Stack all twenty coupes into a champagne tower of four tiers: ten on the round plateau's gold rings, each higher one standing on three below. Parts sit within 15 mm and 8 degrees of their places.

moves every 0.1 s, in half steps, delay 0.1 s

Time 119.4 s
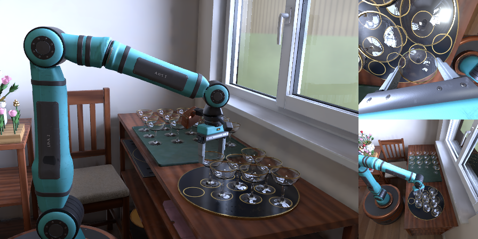C515 R530617530499600500424500435087

hold
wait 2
R498496499
R498488499
R498474499
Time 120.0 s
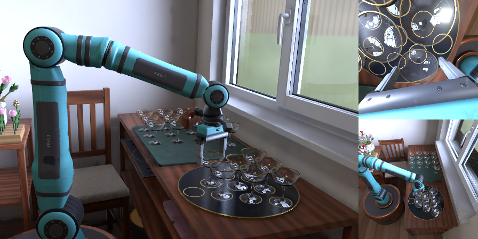C515 R530617530500600500424500435102

R498450499
R499428502
R501420511500498500500
R507426527
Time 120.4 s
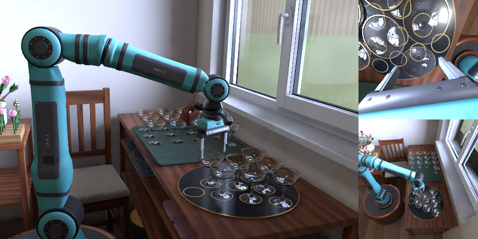C515 R530610530500600500424500435102

R515446556500496500500
R524462584500494500509
R530478606500490500500
R535488618500488500500
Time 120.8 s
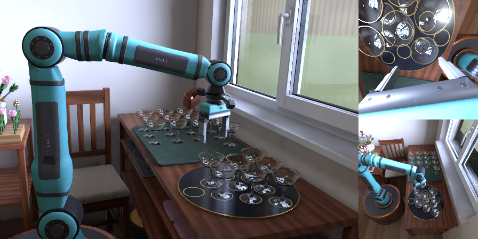C515 R533599541500600500426500433110

R535498624500488500500
R535502624502488501500
R535506624502486501500
R535506624502486501500
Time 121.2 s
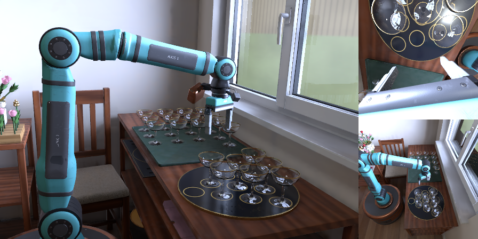C515 R540598563500600500431499427110

R535510624501484498500
R534512622502484499500
R534514622502484499500
R534512622502486501500
